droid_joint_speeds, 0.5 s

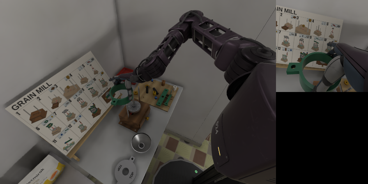R joints 92 65 -110 136 27 -70 130, 469 -174 303, 30 39 -87, 84 -54 6, 81, tips 6 -18 99, 22 116 86, 2 92 106, -12 90 102, -18 32 45. Torso joints 802. Base. Camera 262 182 742, 22 -63 -74, -96 -29 -4

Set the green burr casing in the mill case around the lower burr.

[-0.33, 0.28, -0.09, -0.04, -0.50, 0.10, 0.14, 0.00, 0.000, 0.000, 0.000, 0.000, 0.000, 0.000, 0.000, 0.000, 0.000, 0.000, 0.000, 0.000, 0.000, 0.000, 0.000, 0.000, 0.000, 0.000, 0.000]
